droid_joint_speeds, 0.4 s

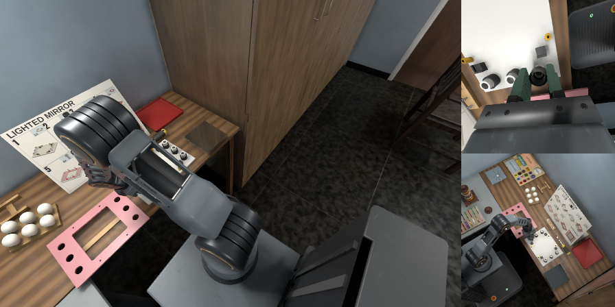R joints -8 45 107 -35 39 132, 484 -10 849, -4 -37 -93, -100 8 1, 30. Torso joints 546. Base. Head -55 53. Camera -17 106 1565, 35 -50 -80, -82 -57 0

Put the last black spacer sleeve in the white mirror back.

[0.00, 0.07, -0.02, -0.03, -0.04, 0.04, 0.74, 0.000, 0.000, 0.000, 0.000, 0.00, 0.00]
